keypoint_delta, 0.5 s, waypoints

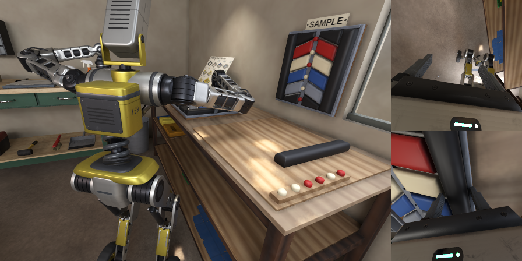R 121 317 1110, -7 98 18, 38 20 -91, 61. L -493 206 1027, 0 100 0, 98 0 -21, 110. Base. Camera 364, 1 39 92, 100 -3 0

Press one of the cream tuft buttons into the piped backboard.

R520467461490501494504500501 L500500500 B500500500
